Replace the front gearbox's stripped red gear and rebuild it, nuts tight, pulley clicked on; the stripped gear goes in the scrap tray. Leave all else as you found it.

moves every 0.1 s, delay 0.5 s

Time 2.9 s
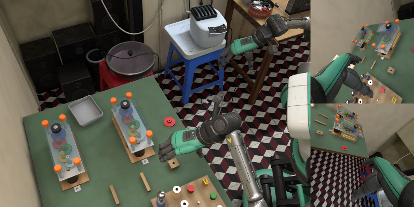C550 R578713481500600499401500510096t515488623i521606624m504606625r487607622l472604602e668699521 L519709379500600500599500490096t515512623i521394624m504394625r487393622l472396602e578702310

hold
R501498500 L501497500
R501494500e500496502 L502493500e498499502
R502488500500500501500e500490503 L502487500500500501500e498497503
R502482500e502483502 L502482500e500491504
R503479499e503477501 L502479499e502486504
R501476499e503472500 L502476500e503483505
R500473500e505469499 L501472500e504480506
R501475500e505470499 L501475500500500500500e504481506
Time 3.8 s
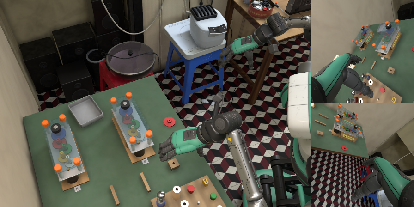C550 R578711481500600499401500511096t515488623i521606624m504606625r487607622l472604602e668698522 L520706380499600500599501490096t515512623i521394624m504394625r487393622l472396602e577702311

R501478500e505472499 L500478500e505481504
R500480500500500501500e505473500 L500481500e506481502
R500479500e506471499 L500479500e506480503
R500477499e506469498 L500477500e506478504
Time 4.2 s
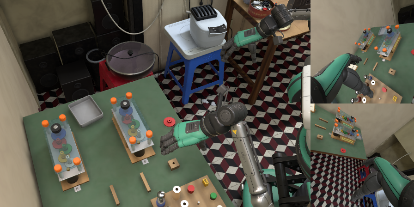C550 R579701481499600499401499511096t515488623i521606624m504606625r487607622l472604602e670686522 L521695379499600500599501490096t515512623i521394624m504394625r487393622l472396602e578694314

R501478499e505471498 L500479500e506480503
R500481500e504473499 L500481500e506481502
R500480500e504472499 L500479500e506480503
R500477500e504470498 L500477500e506479504
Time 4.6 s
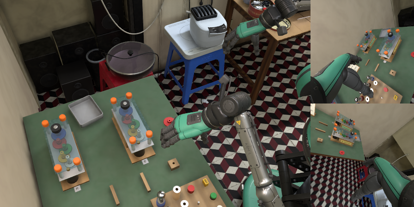C550 R579691481499600500401499511096t515488623i521606624m504606625r487607622l472604602e672674521 L521686379499600500599501489096t515512623i521394624m504394625r487393622l472396602e580686315

R500478500e504470498 L500479500e506480504
R500478500e504470498 L500479500e506480503
R499478500e504470498 L500478500e506478504
R500477500e503470498 L499477500e505478504
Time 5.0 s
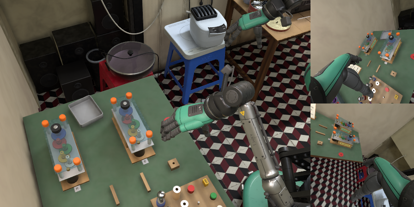C550 R579683481499600500401499511096t515488623i521606624m504606625r487607622l472604602e674662520 L521677379499600500599501490096t515512623i521394624m504394625r487393622l472396602e583677317

R500478500e503471498 L499479501e505479504
R500478500500500500500e503471498 L500479501e505479504
R499478500e502471497 L500478500e505479505
R499478500e502472498 L499478500e504480505
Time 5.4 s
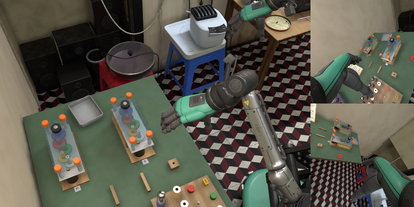C550 R579673481499600500401499511096t515488623i521606624m504606625r487607622l472604602e675649519 L521668379499600500599501490096t515512623i521394624m504394625r487393622l472396602e585668319

R499479500e502473498 L499479500e504480505
R500479500500500500500e502474498 L499480500e504481504
R500479500e501475498 L500480500e503482505
R500479500e500476499 L500480500e503483506
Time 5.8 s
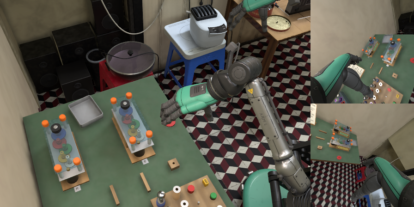C550 R579664481499600500401499511096t515488623i521606624m504606625r487607622l472604602e677637518 L520659379499600500599501490096t515512623i521394624m504394625r487393622l472396602e587659321

R499480500e500475499 L500480500e503482506
R499482500e500475499 L499483500500500499500e503483505
R499485500500500499500e500478500 L499486500e502486504
R500490500e499486501 L499490500e501493504
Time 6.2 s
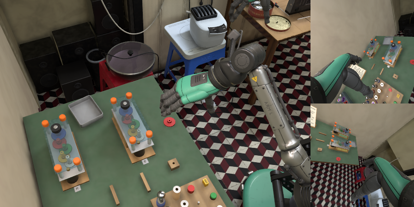C550 R579655481499600500401499511096t515488623i521606624m504606625r487607622l472604602e677626518 L520650379499600500599501490096t515512623i521394624m504394625r487393622l472396602e589651323

R499495500 Le499500505
hold
hold
L500498500
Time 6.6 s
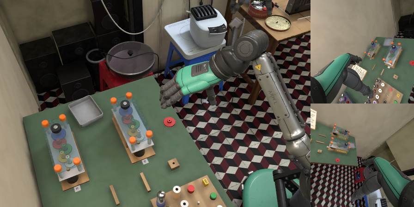C550 R578648481500600500401500511096t515488623i521606624m504606625r487607622l472604602e677616517 L520643380500600500599500489096t515512623i521394624m504394625r487393622l472396602e590644325

hold
hold
B501499501
B504495505
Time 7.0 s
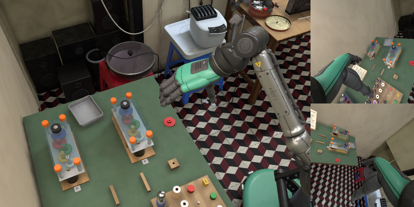C550 R578647481500600500401501511096t515488623i521606624m504606625r487607622l472604602e677614518 L519642379500600500599500490096t515512623i521394624m504394625r487393622l472396602e590645326

R500500500 B510490510
B515484515
B521478520
B525473525
B530469530
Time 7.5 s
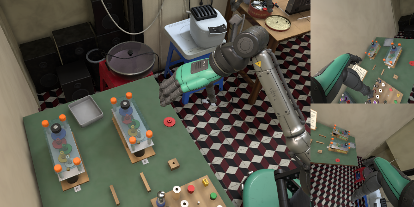C550 R578647481500600500401500510096t515488623i521606624m504606625r487607622l472604602e676614518 L520642379500600500599500490096t515512623i521394624m504394625r487393622l472396602e589645327

B534465534
B537462537
B540459540
B543457542
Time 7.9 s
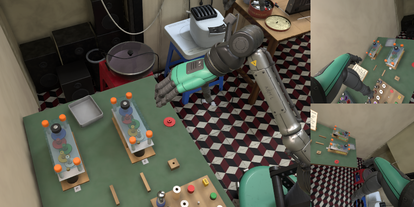C550 R568647484500600500400500506096t515488623i521606624m504606625r487607622l472604602e662614527 L515642380499600500600501494096t515512623i521394624m504394625r487393622l472396602e587645331

B545455544
B545454544
B545454545
B545454545
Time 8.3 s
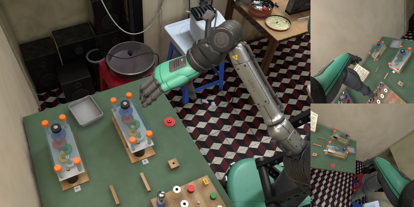C550 R547647490500600500400500496096t515488623i521606624m504606625r487607622l472604602e636614542 L505642380499600500600501504096t515512623i521394624m504394625r487393622l472396602e581645339

B545455544
B543457542
B540459539
B537462537
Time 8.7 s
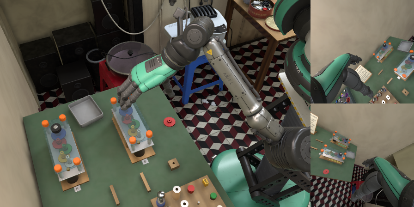C550 R520647494500600500401500483096t515488623i521606624m504606625r487607622l472604602e600614557 L491642380500600500599500517096t515512623i521394624m504394625r487393622l472396602e572645349

B533466533
B529470529
B525474525
B520479521
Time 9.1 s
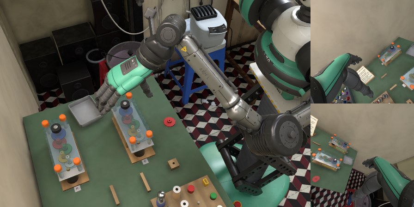C550 R492647494500600500404500471096t515488623i521606624m504606625r487607622l472604602e565614566 L478642377500600500596500529096t515512623i521394624m504394625r487393622l472396602e562645356

B515484515
B509490509
B504495504
hold
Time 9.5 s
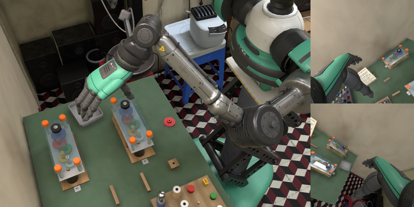C550 R472647492501600500407501462096t515488623i521606624m504606625r487607622l472604602e540614571 L469642374500600500593500538096t515512623i521394624m504394625r487393622l472396602e555645361

hold
hold
hold
hold
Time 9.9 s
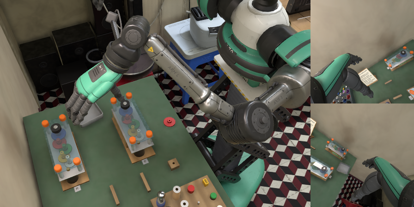C550 R463647490501600500409501459096t515488623i521606624m504606625r487607622l472604602e531614571 L464642373500600500591500542096t515512623i521394624m504394625r487393622l472396602e553645362

hold
Li501500500r500507501l500501501
Li502500500m501500500r500533498l502518507
Li502500500m502500500r501561474l505549500
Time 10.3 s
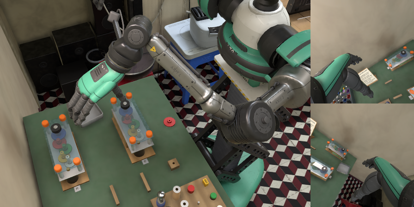C550 R465647490500600500409500459096t515488623i521606624m504606625r487607622l472604602e531614572 L466642372499600500591501542096t515512623i521394624m504394625r487393622l472396602e553645362

Lr502554453l507562474
Lr500528451l504542454
Lr501507474l502515462
Lr501501493l500499482
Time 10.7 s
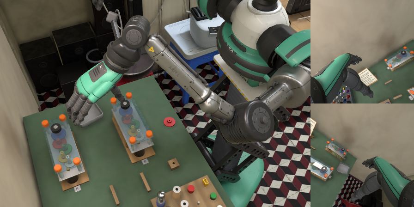C550 R464647490500600500409500459096t515488623i521606624m504606625r487607622l472604602e531614572 L465642372500600500591500542096t515512623i522395624m504394625r488398622l472397603e553645362

Lr501500498l500499494
Lr500500498l500499497
Ri501500500r500494501l500499500 Lr500500496l501500498
Ri502500500m501500500r500467498l502482507 Lr500500497
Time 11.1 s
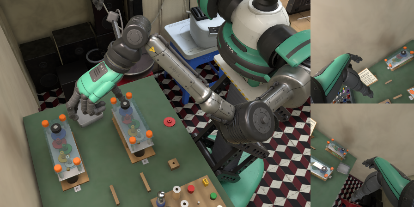C550 R464647490500600500409500459096t515488623i521606624m504606625r487607622l472604602e531614572 L465642372500600500591500542096t515512623i523394624m506394625r489460573l478462571e553645362

Rm502500500r502439474l505451500
Ri502500500m502500500r502446453l507438474
Rr504471452l505458454
Rr502493474l503487462
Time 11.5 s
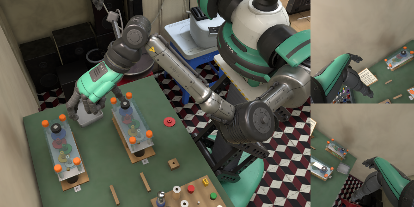C550 R464647490500600500409500459096t515488623i521606624m504606625r487607622l472604602e531614572 L465642372500600500591500542096t515512623i523394624m506394625r490460569l478461561e553645362

Rr500499492l501500483
Rr500500495l501500494
Rr500501496l500500496 L502504503500503500500t500495501i501508501m500505500
Rl500500498 L506512508500510500500t500490501i501514501m500511500
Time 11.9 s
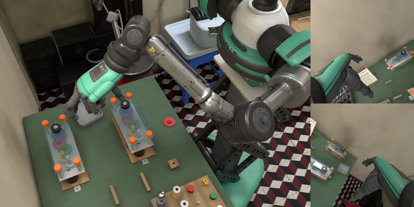C550 R464647490500600500409500459096t515488623i524605624m506606625r490542586l477543590e531614572 L465642372500600500591500542096t515512623i523394624m506394625r490460566l479461560e553645362

Rl500500499 L512523514500516499500t500489501i500514500m500512500
L517534520500518499500t500487500i500511500m500512500
L520541526500518500500t500488500i500512500m500512500
L522544528501518500500t500488500i500513500m500512500
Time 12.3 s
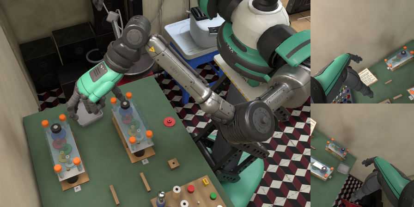C550 R464647490500600500409500459096t515488623i524605624m506606625r490540568l479539561e531614572 L465642373500600500591500541096t515512623i523395624m506394625r490460566l479461560e553645362

L522545528501518500500t500487500i500512500m500512500
L521547527501519499500t500489500i500505500m500512500
L519548526500519499500t500490500i500505500m500510500e523526492
L517549523500518500500t500498500i500504500m500505500
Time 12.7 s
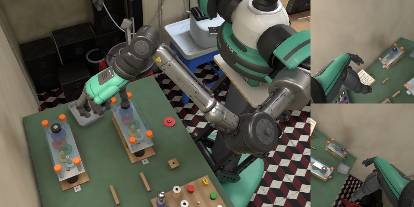C550 R464647490500600500409500459096t515488623i524605624m506606625r490540567l479539560e531614572 L470653379500600499598500521071t515497624i524413625m506409625r490460566l479461560e559656357

L515551520501518500500t500497500m500503500
L513554517501518499500i500501500
L511554513501518499500t500489498i499505499m500506498r500499498l500500498
L507554509501518500500t500499500i500501500m501500500r500499500l500500499
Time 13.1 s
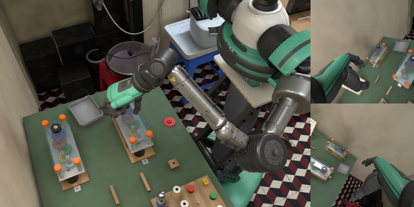C550 R464647490500600500409500459096t515488623i524605624m506606625r490540567l479539560e531614572 L479672391500600500600500494043t515482624i524425625m506425625r490460566l479461560e568669353

L504548505500518500500t500501500i500499500
L502537503500518500500m500497501r500500501l500500501
L501523501501515500500
L500510500
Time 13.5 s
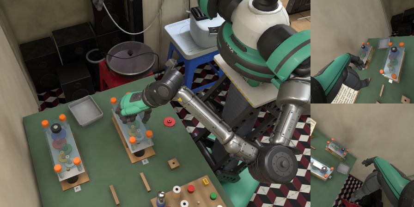C550 R464647490500600500409500459096t515488623i524605624m506606625r490540567l479539560e531614572 L485694399500600500595500469035t515479624i524429625m506429625r490460566l479461560e576679352

L500502500
hold
hold
hold
